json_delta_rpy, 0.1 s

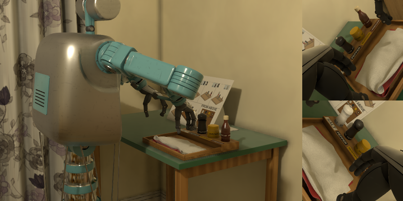R 377 -229 892, -1 0 -100, 96 29 0, 54, tips 15 13 125, 21 81 125, 4 81 125. L 361 -29 923, 0 0 -100, -94 33 -1, 54, tips 15 -13 124, 21 -82 125, 4 -82 125. Base. Camera -596 -1510 1294, 53 83 -17, 84 -54 -1

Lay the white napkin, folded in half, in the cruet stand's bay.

{"right": {"position": {"x": 4.3, "y": 0.2, "z": 7.1}, "grip": 0.57}, "left": {"position": {"x": -2.6, "y": 2.5, "z": 9.9}, "grip": 0.57}}
